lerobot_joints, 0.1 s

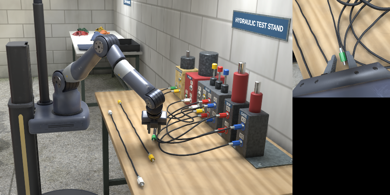R joints 52 59 60 24 80 -135, 446 -345 47, 14 48 -87, 96 -27 0, 33. Torso joints 515. Base. Camera 45 -1804 694, 23 92 -30, 97 -23 2
{"j1.pos": 51.8, "j2.pos": 59.1, "j3.pos": 60.4, "j4.pos": 24.3, "j5.pos": 80.2, "j6.pos": -134.6, "grip.pos": 30, "t1.pos": 514.7, "forward.pos": 0.0, "left.pos": 0.0, "turn_left.pos": 0.0}

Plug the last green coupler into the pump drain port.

{"j1.pos": 51.3, "j2.pos": 60.9, "j3.pos": 61.4, "j4.pos": 24.5, "j5.pos": 77.5, "j6.pos": -135.3, "grip.pos": 30, "t1.pos": 514.7, "forward.pos": 0.0, "left.pos": 0.0, "turn_left.pos": 0.0}
